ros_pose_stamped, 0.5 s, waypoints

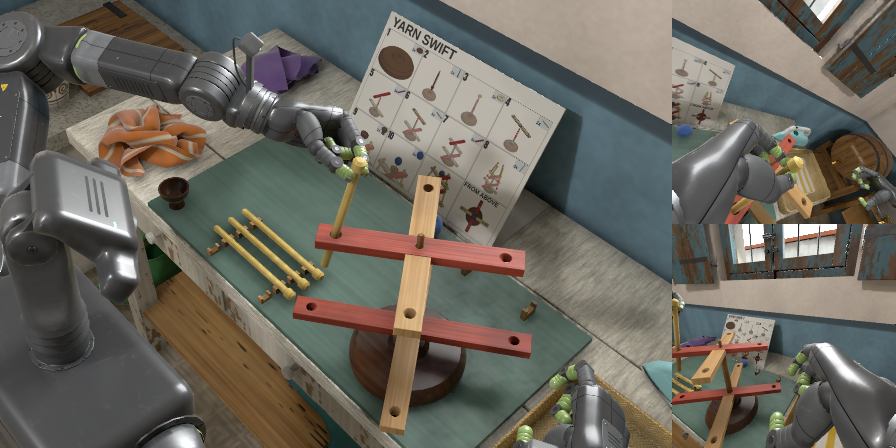R 384 -387 325, 13 70 -71, 94 14 31, 33, tips 15 13 110, 15 80 110, 7 43 74, -10 40 66, -21 39 60. L 443 -28 409, -17 -94 -30, -98 12 17, 0, tips 15 -36 124, 16 -57 125, 7 -45 63, -10 -43 56, -22 -42 51. Base. Camera -108 -576 1119, 48 50 -72, 73 -69 0
right_pose: {position: {x: 0.3839, y: -0.3868, z: 0.3247}, orientation: {x: -0.560, y: -0.735, z: -0.342, w: 0.172}}
right_gripper: {position: 0.0334}
right_thumb: {thumb_x: 0.0153, thumb_y: 0.0134, thumb_z: 0.1095}
right_index: {index_x: 0.0152, index_y: 0.0802, index_z: 0.1103}
right_middle: {middle_x: 0.0066, middle_y: 0.0432, middle_z: 0.0741}
right_ring: {ring_x: -0.0098, ring_y: 0.0403, ring_z: 0.0661}
right_little: {little_x: -0.0214, little_y: 0.0393, little_z: 0.0599}
left_pose: {position: {x: 0.4430, y: -0.0279, z: 0.4095}, orientation: {x: 0.569, y: -0.570, z: 0.340, w: 0.486}}
left_gripper: {position: 0.0001}
left_thumb: {thumb_x: 0.0152, thumb_y: -0.0361, thumb_z: 0.1241}
left_index: {index_x: 0.0158, index_y: -0.0575, index_z: 0.1253}
left_middle: {middle_x: 0.0067, middle_y: -0.0450, middle_z: 0.0627}
left_ring: {ring_x: -0.0099, ring_y: -0.0432, ring_z: 0.0558}
left_little: {little_x: -0.0217, little_y: -0.0417, little_z: 0.0513}
base: {forward: 0.0000, left: 0.0000, turn_left: 0.000}

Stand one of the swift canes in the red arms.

right_pose: {position: {x: 0.3839, y: -0.3868, z: 0.3248}, orientation: {x: -0.560, y: -0.735, z: -0.342, w: 0.172}}
right_gripper: {position: 0.0335}
right_thumb: {thumb_x: 0.0147, thumb_y: 0.0126, thumb_z: 0.1099}
right_index: {index_x: 0.0159, index_y: 0.0806, index_z: 0.1107}
right_middle: {middle_x: 0.0066, middle_y: 0.0440, middle_z: 0.0734}
right_ring: {ring_x: -0.0097, ring_y: 0.0399, ring_z: 0.0655}
right_little: {little_x: -0.0212, little_y: 0.0394, little_z: 0.0600}
left_pose: {position: {x: 0.4231, y: -0.0121, z: 0.2945}, orientation: {x: 0.572, y: -0.569, z: 0.341, w: 0.482}}
left_gripper: {position: 0.0000}
left_thumb: {thumb_x: 0.0174, thumb_y: -0.0500, thumb_z: 0.1192}
left_index: {index_x: 0.0179, index_y: -0.0434, index_z: 0.1202}
left_middle: {middle_x: 0.0066, middle_y: -0.0451, middle_z: 0.0631}
left_ring: {ring_x: -0.0101, ring_y: -0.0435, ring_z: 0.0556}
left_little: {little_x: -0.0210, little_y: -0.0408, little_z: 0.0521}
base: {forward: -0.0001, left: -0.0001, turn_left: 0.000}
